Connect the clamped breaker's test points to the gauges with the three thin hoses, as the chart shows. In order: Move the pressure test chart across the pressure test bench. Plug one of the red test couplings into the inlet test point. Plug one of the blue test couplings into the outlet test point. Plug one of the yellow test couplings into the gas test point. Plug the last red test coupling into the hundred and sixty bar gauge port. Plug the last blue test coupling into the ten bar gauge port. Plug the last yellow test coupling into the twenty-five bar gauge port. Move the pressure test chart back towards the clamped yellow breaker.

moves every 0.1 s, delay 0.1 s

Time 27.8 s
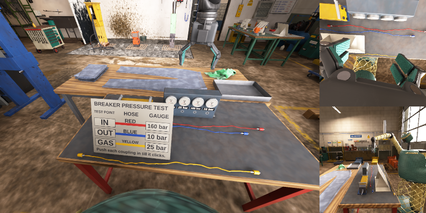C541 R541547366500600499594500466112e601468265 E519541

hold
B498500505
B493500517
B487500532
R497499499 B481499547
R497499500 B476499558
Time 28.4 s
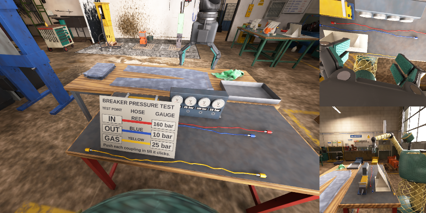C541 R541547366500600499594500466112e601468264 E519541

R497500500 B473498565
B472498569
B473498566
B475499559
B479499550
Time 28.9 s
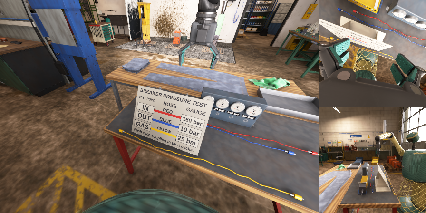C541 R540547366500600499594500467112e601468265 E519541

B484499538
R501500501 B490500523
R502500500
R503500500
hold
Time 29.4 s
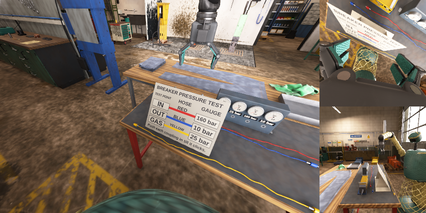C541 R541547366500600499594500466112e601468265 E519541

hold
hold
hold
hold
E495500
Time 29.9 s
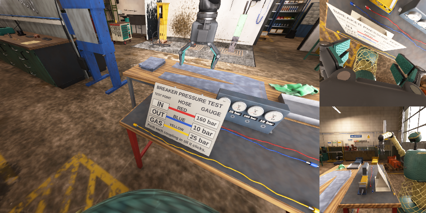C541 R541547366500600499594500466112e601468265 E519541

E474500
E442500
E410500
E390500
E387500
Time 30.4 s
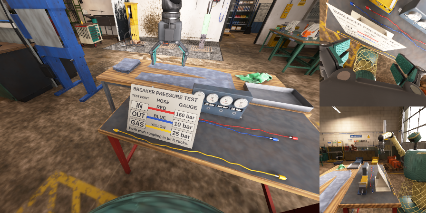C541 R512547371500600499599500486112e591468284 E508541

E402500
E434500
hold
hold
hold
